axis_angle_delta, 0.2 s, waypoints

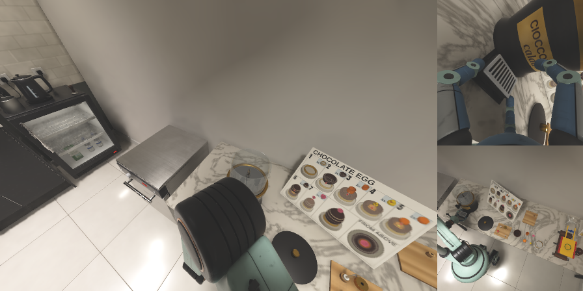R 303 346 54, 87 -1 -49, 23 -87 43, 96, tips 0 -57 147, 47 28 147, -49 28 147. Base. Camera 45 253 744, 63 38 -68, 52 -86 0

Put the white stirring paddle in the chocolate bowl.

position: -2.3 -1.1 1.7; rotation: -0.33 -0.40 -0.85 0.1; gripper: 7.5; thumb: 0.0 1.1 0.0; index: -0.9 -0.6 0.0; middle: 1.0 -0.6 0.0
base: 0.0 0.0 0.0
